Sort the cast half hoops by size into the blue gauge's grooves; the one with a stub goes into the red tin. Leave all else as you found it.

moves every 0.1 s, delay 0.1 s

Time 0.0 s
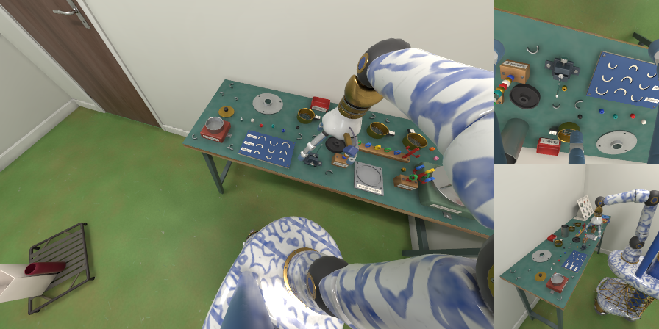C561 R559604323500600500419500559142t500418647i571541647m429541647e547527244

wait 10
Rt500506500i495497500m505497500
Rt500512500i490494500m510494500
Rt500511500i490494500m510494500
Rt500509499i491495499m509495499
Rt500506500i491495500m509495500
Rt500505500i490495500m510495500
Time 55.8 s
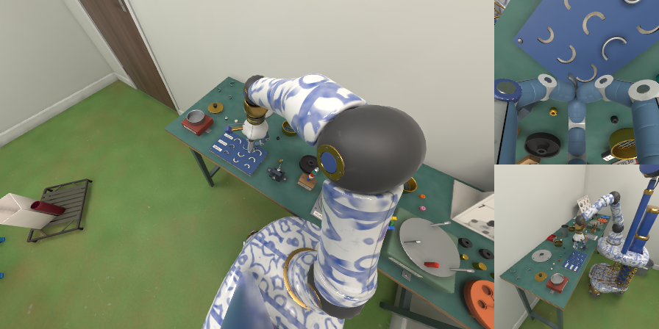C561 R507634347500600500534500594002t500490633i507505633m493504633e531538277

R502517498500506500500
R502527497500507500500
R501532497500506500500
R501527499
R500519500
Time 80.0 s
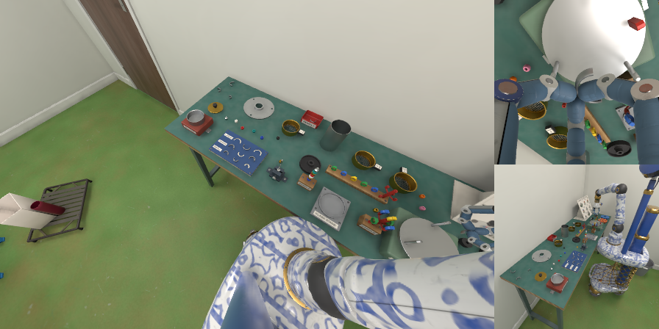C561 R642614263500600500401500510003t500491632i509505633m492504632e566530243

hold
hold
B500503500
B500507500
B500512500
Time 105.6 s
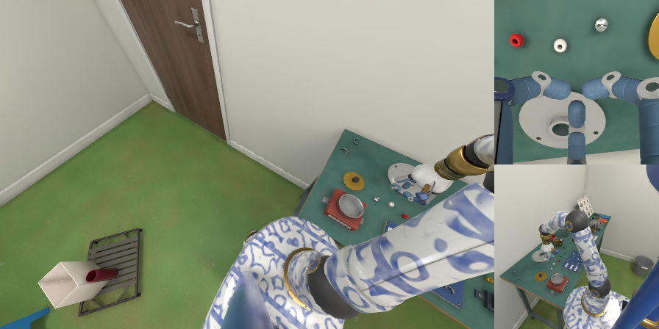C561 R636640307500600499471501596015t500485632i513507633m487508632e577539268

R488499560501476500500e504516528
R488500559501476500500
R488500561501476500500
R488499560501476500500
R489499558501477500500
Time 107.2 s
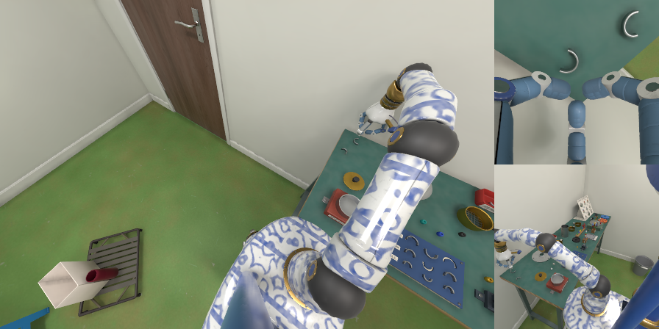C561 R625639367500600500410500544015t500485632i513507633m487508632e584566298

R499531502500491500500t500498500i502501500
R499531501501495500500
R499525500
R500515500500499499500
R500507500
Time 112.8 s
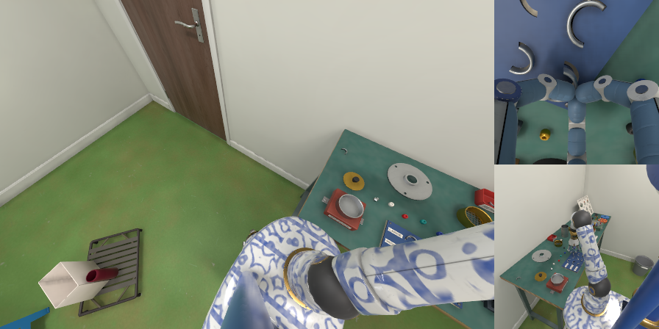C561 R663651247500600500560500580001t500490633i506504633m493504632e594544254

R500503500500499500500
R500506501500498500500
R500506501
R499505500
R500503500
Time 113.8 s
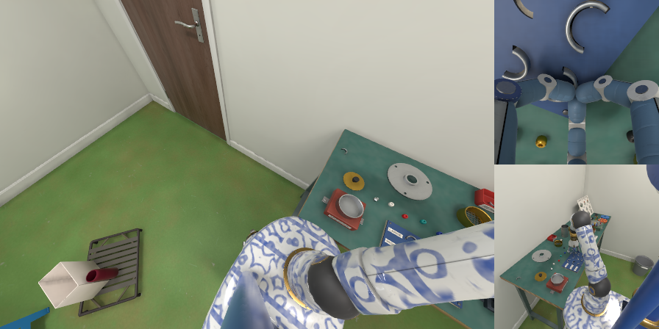C561 R663653247500600500558500581002t500489633i506504633m493504632e595545255

hold
Rt500503498i499498499m502499499
Rt500500501i499500500m501500500
Rt500499500i501501500m499501500
Rt500498500i502501500m498501500
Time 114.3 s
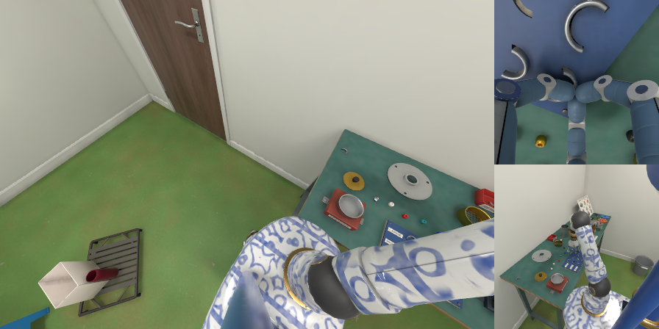C561 R663653247500600500558500581002t500489633i506504633m493504632e595545255

Rt500497500i503501500m498501500
Rt500497500i503502500m497502500
Rt500496500i503502500m497502500
Ri503502500m497502500
Rt500499500i504502500m497501500
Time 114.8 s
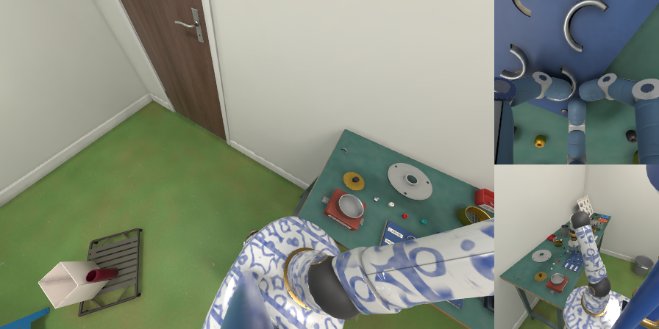C561 R663654247500600500558500581012t500484633i511507633m489507632e595545255

Rt500501500i503501500
hold
hold
R500498500
R500495500
R499488501
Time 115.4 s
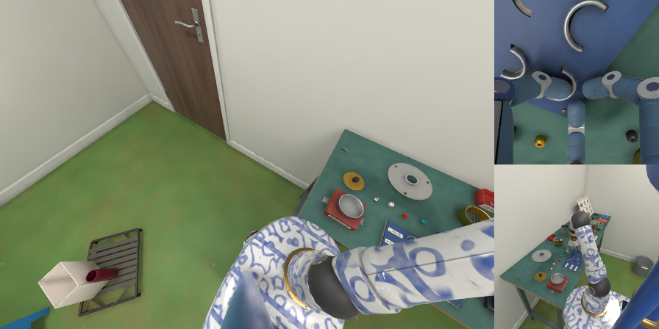C561 R663653247500600500558500581014t500485633i513508633m487507632e595545255

R498480504
R493476514500503500500
R485478529500506501500
R479483542500508501500
R476489548500509500500
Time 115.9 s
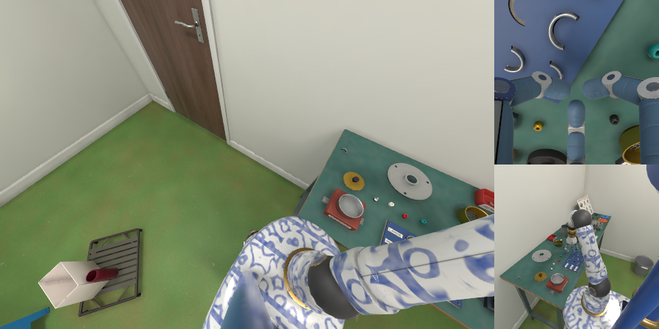C561 R660643254500600500562500578014t500485633i513508633m487507632e588541257

R476494551500510500500
R475497551500510501500
R475499551500510501500
R474500551501510500500
R475499551501510500500
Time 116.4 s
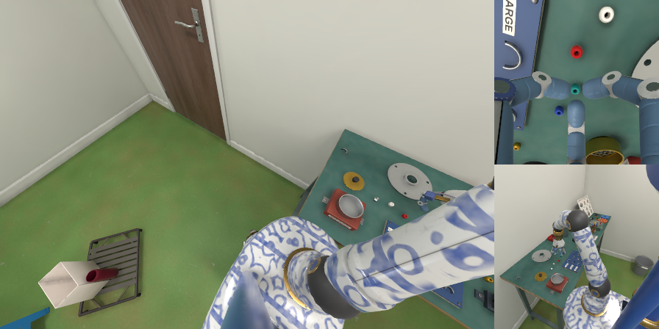C561 R647640282500600499576500566014t500485633i513508633m487507632e577538264

R475499551500510501500
R475500551500509501500
R475500551501509500500
R475499551501510500500e487508522
R475499551500510500500
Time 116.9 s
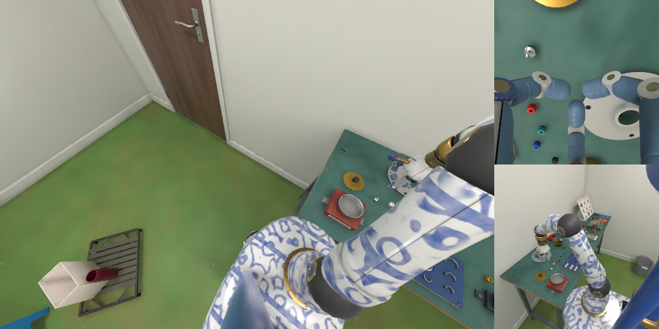C561 R633640311500600499586500551014t500485633i513508633m487507632e571540274

R475499551501510500500
R475499551501510500500
R475499550500510500500
R476500548501509500500
R480500540501507500500
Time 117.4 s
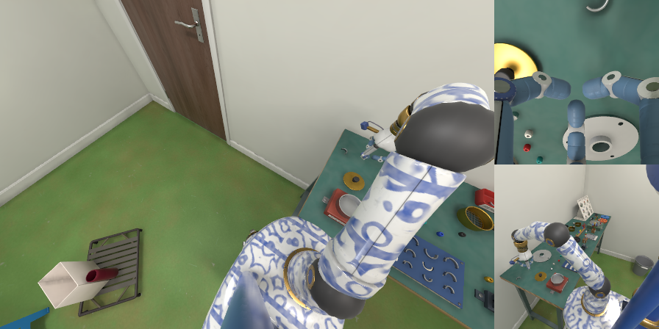C561 R620639339500600499594500533014t500485633i513508633m487507632e565546287

R487500528501505500500
R493500516501503501500
R497499506
R499500500500501500500
R500500499
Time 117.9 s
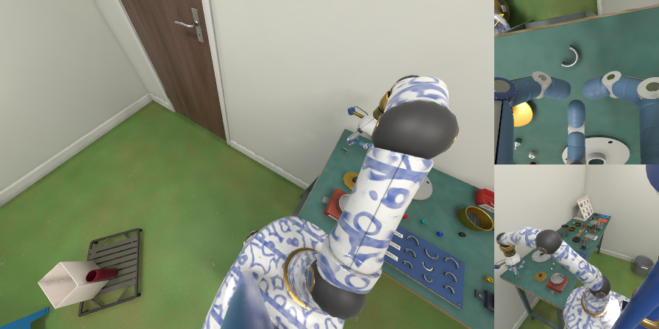C561 R613639353500600500597500525014t500485633i513508633m487507632e563551294

hold
R500506501500498500500t500497500i502501500m497502501
R499517503500496500500
R499526503501495500500
R499531501m499501500
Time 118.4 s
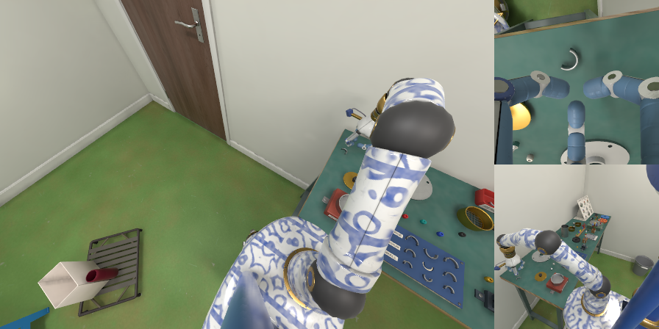C561 R613644354500600500596500528019t500482633i515508633m485509633e564553295

R500529500500499500500
R500520500
R500511500
hold
hold
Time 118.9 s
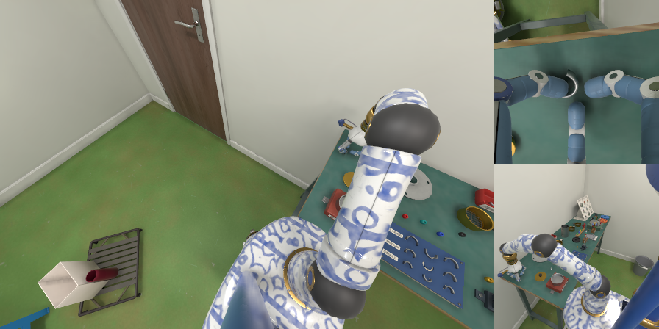C561 R613656354500600500595500530020t500482633i515509633m484509633e565557298

hold
Rt500506500i495497500m505497500
hold
hold
Rt500505500i495497500m505497500
Rt500505500i495497500m505497500
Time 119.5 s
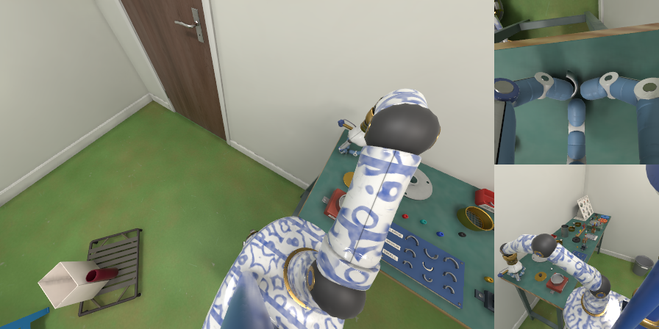C561 R613655354500600500595500530010t500487633i511506633m489507633e565557298

Rt500505500i495497500m505497500
Rt500500499i499500499m503498499
Rt500502498i496498497m503498497
Rt500504496i494496494m505497495
Ri495496496m504497496
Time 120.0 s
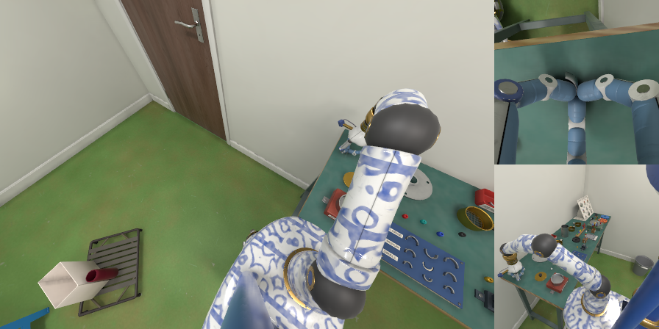C561 R613655354500600500595500530003t500490633i508505633m492505633e565557298

R500494500i496496496
R500484500
R500476500i497496497
R500473500
R500480500
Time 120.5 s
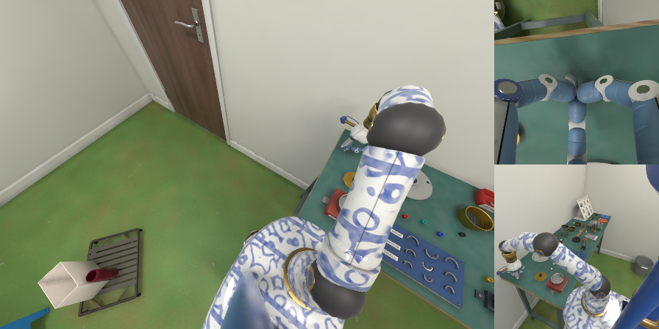C561 R613649354500600500596500530002t500490633i507505633m493505633e564554296

R500490500
R500498500
hold
hold
R503500490500506500500
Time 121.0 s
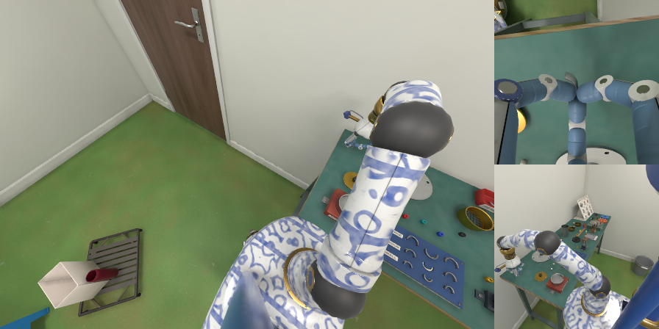C561 R613644354500600500596500530002t500490633i507505633m493505633e564553295

R506499478500514500500
R509498463500523500500i498495497m502496497
R511498452500530500500
R513498446500535500500e492482480
R514498444499536500500
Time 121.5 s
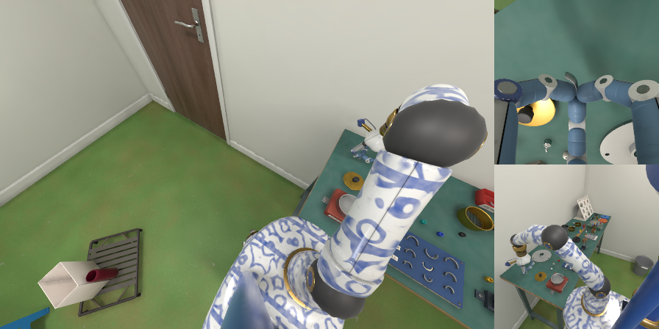C561 R617643336500600501600500491002t500490633i507505633m493505632e562546288

R515498443499537500500
R515498443499537500500
R515498442499537500500
R515498442499537500500
R515498442499537500500
